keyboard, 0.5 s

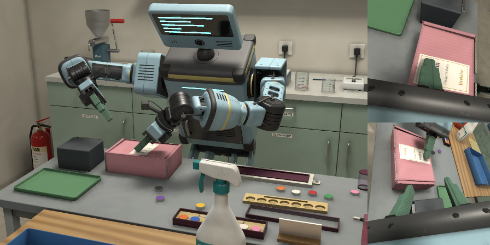R -276 465 1563, 52 53 -67, -22 -67 -71, 60. L -152 547 1445, -67 72 21, 29 0 96, 0. Base. Camera 1514, 0 31 95, 100 1 0

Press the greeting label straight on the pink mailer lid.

R> f1 s1 L> r5
